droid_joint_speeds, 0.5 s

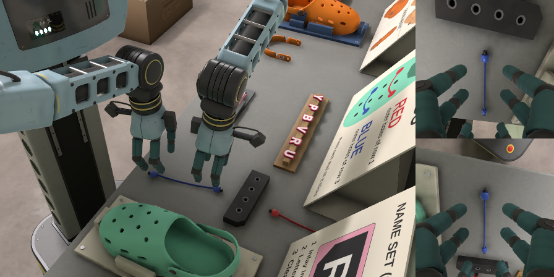R joints 90 10 -108 112 -101 72 162, 323 43 70, 7 4 -100, -53 85 0, 43, tips 19 -30 131, 19 30 131, -19 30 131, -19 -30 131. L joints 83 37 -100 104 -94 77 9, 424 104 69, -7 -4 -100, 52 -85 0, 44, tips 19 30 131, 19 -30 131, -19 -30 131, -19 30 131. Torso joints 700. Base. Camera 853 -295 718, -53 48 -69, 67 74 0

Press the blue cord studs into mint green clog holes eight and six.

[-0.06, -0.04, -0.07, -0.06, -0.08, -0.04, 0.02, 0.70, 0.000, 0.010, 0.000, 0.000, -0.012, -0.001, 0.000, -0.012, -0.001, 0.000, 0.010, -0.001, -0.06, -0.03, -0.04, -0.03, -0.07, -0.06, 0.02, 0.70, 0.000, -0.010, 0.000, 0.000, 0.009, 0.000, 0.000, 0.009, 0.000, 0.000, -0.010, 0.000, 0.000, 0.000, 0.000, 0.000]
